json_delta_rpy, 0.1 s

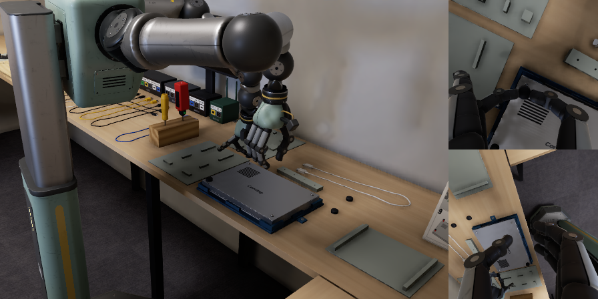R 356 -379 1032, 0 -1 -100, -100 0 0, 36, tips 0 -28 145, 23 26 146, 0 26 147, -23 26 147. L 529 -27 850, 14 18 -97, 54 -84 -7, 16, tips 0 19 129, 23 -94 137, 0 -14 131, -23 -99 133. Base. Camera -277 -1212 1532, 47 78 -42, 86 -50 2

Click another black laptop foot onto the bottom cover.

{"left": {"position": {"x": 0.6, "y": 0.0, "z": -7.0}, "grip": 0.09, "thumb": {"thumb_x": 0.0, "thumb_y": 0.9, "thumb_z": 0.9}}}
